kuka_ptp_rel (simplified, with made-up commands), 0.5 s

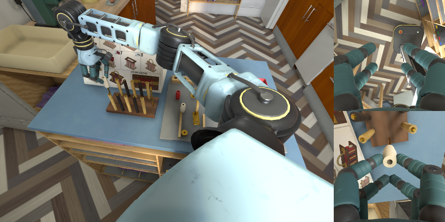R joints 82 32 -71 61 -102 98 96, 602 -241 160, 1 2 -100, -36 93 1, 15, tips 19 -15 130, 19 16 131, -19 6 128, -19 -6 128. L joints 155 67 -118 116 -54 109 -41, 342 280 370, 0 0 -100, 0 -100 0, 40, tips 19 28 131, 19 -28 131, -19 -28 131, -19 28 131. Torso joints 755. Base. Head -51 54. Camera 100 -56 566, 37 -45 -81, -77 -63 0

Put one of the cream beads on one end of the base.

R: PTP_REL {A1 -6.33, A2 -0.83, A3 -1.80, A4 -2.41, A5 -1.72, A6 -7.53, A7 -1.45}
R: GRIP(0.3)
R: SET_thumb({thumb_x 0.0, thumb_y -1.0, thumb_z 0.2})
R: SET_index({index_x 0.0, index_y -0.7, index_z -1.3})
L: GRIP(40.2)
